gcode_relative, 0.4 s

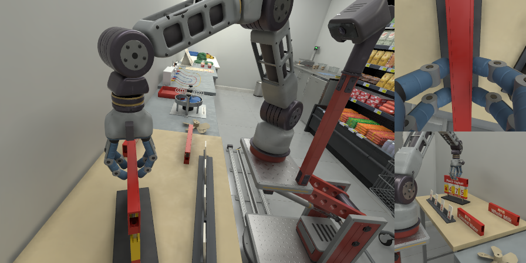R 766 400 198, -1 0 -100, -95 -32 1, 16, tips 18 -15 146, 18 17 146, -18 17 146, -18 -15 146. Camera 644 769 499, -4 -89 -45, -99 -2 12

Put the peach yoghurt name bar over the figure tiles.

G91 G1 X0.2 Y-0.2 Z-3.6 A0.0 B0.0 C0.0 S1.5
M100 (thumb) 0.0 -0.8 0.9
